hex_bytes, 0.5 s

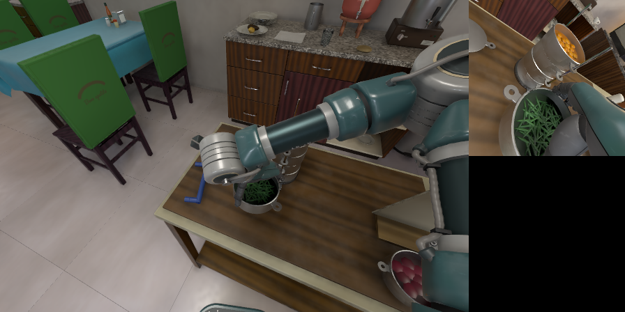R 58 447 280, 9 99 -10, 70 0 72, 96, tips 17 -23 118, 22 113 120, 3 110 124, -13 106 121, -28 103 103. Base. Head 7 49. Camera 602, 0 75 66, 100 0 0

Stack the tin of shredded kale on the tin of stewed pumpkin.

7D0966276891804C2B0008008008008027EF8027FE7F3800800800800800800800800800800800800
